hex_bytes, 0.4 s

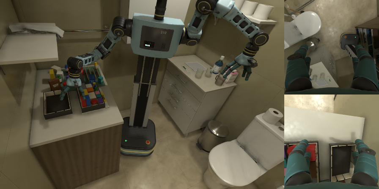R -361 687 732, -10 94 -32, -86 -24 -44, 112, tips 19 -66 131, 19 66 131, -19 66 131, -19 -66 131. L 597 404 741, 0 100 0, -100 0 1, 112, tips 19 66 131, 19 -66 131, -19 -66 131, -19 66 131. Base. Camera 863, 8 64 77, 99 -13 0

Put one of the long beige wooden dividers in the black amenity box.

2F56086F3A0160587E000800800800800800800800800800800800800800800800800800800000800800800800800800800800800800800800800800800
